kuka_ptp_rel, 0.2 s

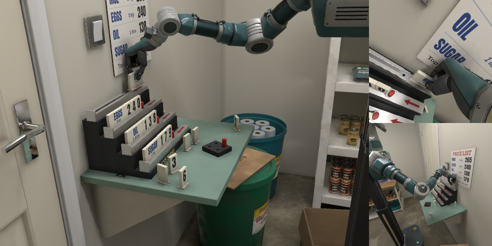R joints 42 32 -41 91 21 -71 41, 661 -159 1022, 12 0 -99, 99 -7 12, 0, tips 15 37 124, 16 56 125, 6 45 63, -10 42 56, -22 42 51. Torso joints 845. Base. Camera 128 951 1331, 29 -88 -37, -95 -30 -4

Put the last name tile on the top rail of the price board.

PTP_REL {A1 1.06, A2 -2.38, A3 -0.60, A4 -2.27, A5 -0.20, A6 -2.23, A7 0.85}
GRIP(0.2)
